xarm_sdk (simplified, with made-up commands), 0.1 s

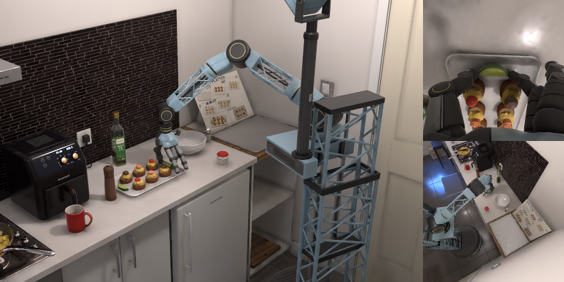R 602 544 38, 1 0 -100, -95 -31 -1, 65, tips 0 -45 176, 30 111 168, 0 43 178, -30 111 167. Camera -1778 1578 1354, 80 -43 -42, -48 -88 0
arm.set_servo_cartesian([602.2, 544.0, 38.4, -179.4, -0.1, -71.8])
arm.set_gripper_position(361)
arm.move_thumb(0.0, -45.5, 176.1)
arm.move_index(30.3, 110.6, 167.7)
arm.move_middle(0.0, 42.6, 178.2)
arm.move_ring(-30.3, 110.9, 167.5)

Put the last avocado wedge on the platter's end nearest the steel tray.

arm.set_servo_cartesian([603.2, 543.8, 35.2, -179.4, 0.0, -71.8])
arm.set_gripper_position(278)
arm.move_thumb(0.0, -42.4, 175.9)
arm.move_index(30.3, 110.5, 167.8)
arm.move_middle(0.0, 38.0, 177.8)
arm.move_ring(-30.3, 110.7, 167.6)
